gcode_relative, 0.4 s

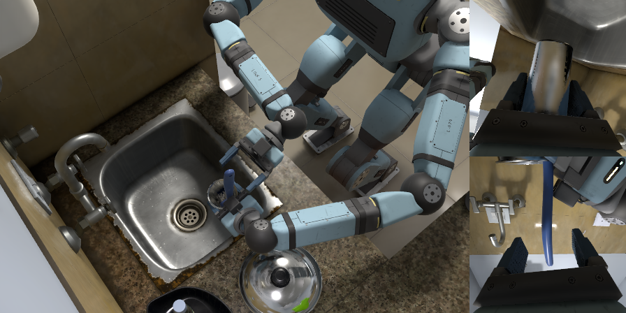R 714 220 1111, 98 9 -17, -13 96 -25, 75. L 740 191 974, -6 -92 -40, 98 2 -21, 64. Camera 1014 677 2151, -27 -42 -87, -79 61 -5

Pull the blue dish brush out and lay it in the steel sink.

T1 G91 G1 X22.8 Y3.6 Z-4.0 A-0.7 B-0.4 C0.4 S75.0
T2 G91 G1 X0.0 Y-0.1 Z0.0 A0.0 B0.0 C0.0 S54.3
